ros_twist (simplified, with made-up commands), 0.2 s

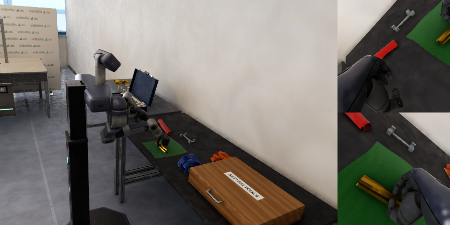R 478 8 863, -1 8 -100, 99 11 0, 2, tips 18 33 107, 19 57 108, 6 45 63, -10 43 56, -22 42 51. L 403 265 953, 0 0 -100, -99 14 0, 12, tips 17 -28 107, 17 -66 107, 6 -44 74, -10 -40 66, -22 -39 59. Base. Camera -312 -1577 1799, 43 83 -35, 90 -43 8

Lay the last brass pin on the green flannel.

right_twist: {linear: {x: 0.000, y: 0.000, z: 0.000}, angular: {x: 0.00, y: 0.00, z: 0.00}}
right_gripper: {position: 0.005}
right_thumb: {thumb_x: 0.000, thumb_y: -0.021, thumb_z: 0.005}
right_index: {index_x: -0.005, index_y: 0.018, index_z: 0.005}
right_middle: {middle_x: 0.000, middle_y: 0.000, middle_z: 0.000}
right_ring: {ring_x: 0.000, ring_y: 0.000, ring_z: 0.000}
right_little: {little_x: 0.000, little_y: 0.000, little_z: 0.000}
left_twist: {linear: {x: 0.000, y: 0.000, z: 0.000}, angular: {x: 0.00, y: 0.00, z: 0.00}}
left_gripper: {position: 0.012}
left_thumb: {thumb_x: 0.000, thumb_y: 0.000, thumb_z: 0.000}
left_index: {index_x: 0.000, index_y: 0.000, index_z: 0.000}
left_middle: {middle_x: 0.000, middle_y: 0.000, middle_z: 0.000}
left_ring: {ring_x: 0.000, ring_y: 0.000, ring_z: 0.000}
left_little: {little_x: 0.000, little_y: 0.000, little_z: 0.000}
cmd_vel: {linear: {x: 0.000, y: 0.000}, angular: {z: 0.00}}
